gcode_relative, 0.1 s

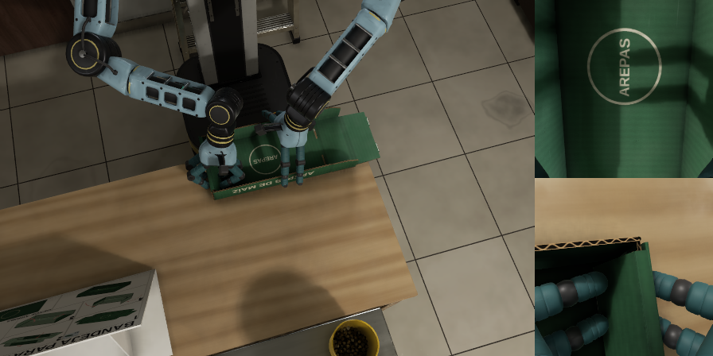R 560 -163 21, 42 -30 -86, -15 -95 26, 22, tips 19 -18 109, 19 19 109, -19 20 109, -19 -20 108. L 521 14 46, 0 -25 -97, -100 2 0, 112, tips 18 94 113, 19 -94 113, -19 -95 112, -19 91 116. Base. Camera 997 -147 1165, -34 9 -93, 26 96 0

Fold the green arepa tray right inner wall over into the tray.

T1 G91 G1 X0.0 Y-0.8 Z1.1 A0.0 B0.0 C0.0 S0.1
T1 M100 (thumb) 0.0 3.8 -3.6
T1 M100 (index) 0.0 -5.8 -5.0
T1 M100 (middle) 0.0 -5.7 -5.1
T1 M100 (ring) 0.0 6.0 -4.9
T2 M100 (middle) 0.0 1.0 -0.1
T2 M100 (ring) 0.0 1.7 -0.8
